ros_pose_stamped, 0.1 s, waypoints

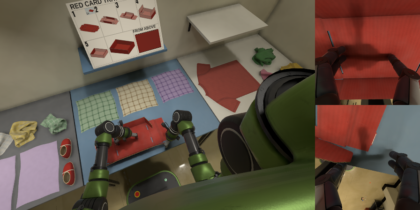R 317 -230 33, 5 -10 -99, 40 -91 11, 100, tips 0 -60 145, 12 58 146, -12 57 146. L 427 28 19, 0 0 -100, -17 -98 0, 100, tips 0 59 146, 12 -58 147, -12 -58 147. Base. Camera 89 -27 940, 46 -21 -86, -41 -91 0
right_pose: {position: {x: 0.3166, y: -0.2296, z: 0.0329}, orientation: {x: 0.977, y: 0.207, z: 0.012, w: 0.053}}
right_gripper: {position: 0.1000}
right_thumb: {thumb_x: 0.0000, thumb_y: -0.0596, thumb_z: 0.1453}
right_index: {index_x: 0.0115, index_y: 0.0578, index_z: 0.1464}
right_middle: {middle_x: -0.0115, middle_y: 0.0573, middle_z: 0.1462}
left_pose: {position: {x: 0.4271, y: 0.0284, z: 0.0187}, orientation: {x: -0.996, y: 0.087, z: -0.001, w: 0.001}}
left_gripper: {position: 0.1000}
left_thumb: {thumb_x: 0.0000, thumb_y: 0.0590, thumb_z: 0.1465}
left_index: {index_x: 0.0115, index_y: -0.0580, index_z: 0.1465}
left_middle: {middle_x: -0.0115, middle_y: -0.0582, middle_z: 0.1465}
base: {forward: 0.0000, left: 0.0000, turn_left: 0.000}

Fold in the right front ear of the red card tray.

right_pose: {position: {x: 0.3185, y: -0.2175, z: 0.0276}, orientation: {x: 0.977, y: 0.205, z: 0.012, w: 0.051}}
right_gripper: {position: 0.1002}
right_thumb: {thumb_x: 0.0000, thumb_y: -0.0592, thumb_z: 0.1457}
right_index: {index_x: 0.0115, index_y: 0.0576, index_z: 0.1462}
right_middle: {middle_x: -0.0115, middle_y: 0.0576, middle_z: 0.1462}
left_pose: {position: {x: 0.4261, y: 0.0294, z: 0.0065}, orientation: {x: -0.996, y: 0.089, z: 0.000, w: 0.000}}
left_gripper: {position: 0.0854}
left_thumb: {thumb_x: 0.0000, thumb_y: 0.0510, thumb_z: 0.1464}
left_index: {index_x: 0.0115, index_y: -0.0501, index_z: 0.1475}
left_middle: {middle_x: -0.0115, middle_y: -0.0502, middle_z: 0.1475}
base: {forward: 0.0004, left: -0.0004, turn_left: 0.000}
